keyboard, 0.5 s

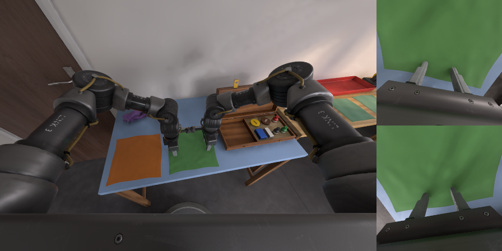R 105 630 364, 0 100 0, -18 0 98, 54. L -78 630 332, 0 100 0, 17 0 -98, 56. Base. Head 0 52. Camera 645, 0 78 62, 100 0 0

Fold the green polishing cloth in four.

R> f1 L> f1 s1 x1
